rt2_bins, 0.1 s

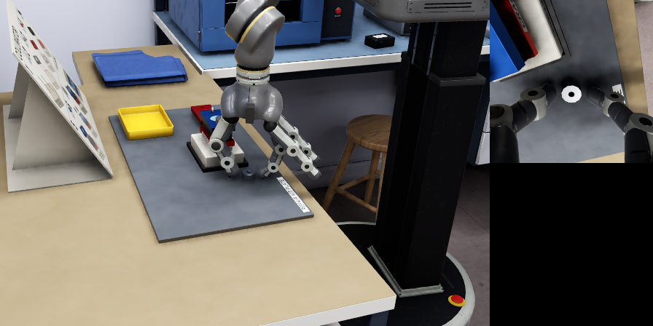R 499 381 872, 0 0 -100, -96 28 0, 36, tips 0 -31 176, 30 125 157, 0 29 178, -30 124 157. Camera 765 1437 1458, -21 -86 -47, -97 22 3

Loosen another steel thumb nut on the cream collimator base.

0 128 128 134 128 128 128 194 128 128 128 128 128 128 128 128 128 128 128 128
